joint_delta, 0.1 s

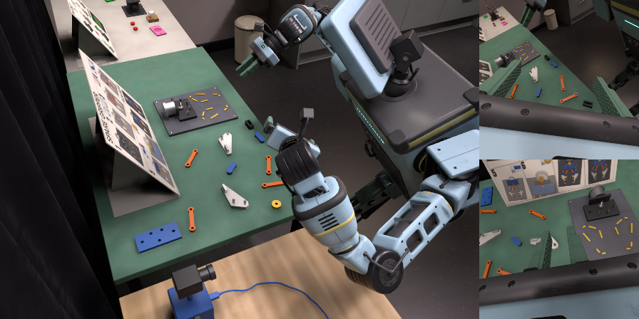R joints 8 97 48 137 -106 65 48, 481 -337 241, 80 10 -59, 16 -99 4, 24. L joints 104 30 -31 95 125 -89 120, 465 86 320, -27 -88 -39, -80 43 -41, 110. Torso joints 355. Base. Camera 767 759 938, -18 -69 -70, -97 24 1

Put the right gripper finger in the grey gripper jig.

R390663495431402501733500 L498500500500500500499500 T501 B500500500
